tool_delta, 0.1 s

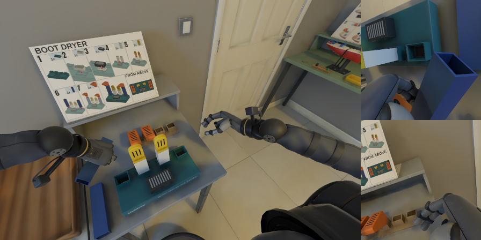R 104 448 381, -81 58 -4, -5 0 100, 28, tips 15 25 125, 24 68 126, 6 68 125, -10 40 66, -22 39 60. L -306 505 298, -41 72 57, -81 -57 13, 39, tips 18 -17 126, 21 -72 125, 4 -71 125, -10 -40 66, -22 -39 60. Base. Camera 639, 0 73 69, 100 0 0

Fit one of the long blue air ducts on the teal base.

R500500500500500500501t500500500i499500500m500499500r500500500l501500499 L504497482495500528485t500485498i499509498m500508498r500500500l500500500 B500500500
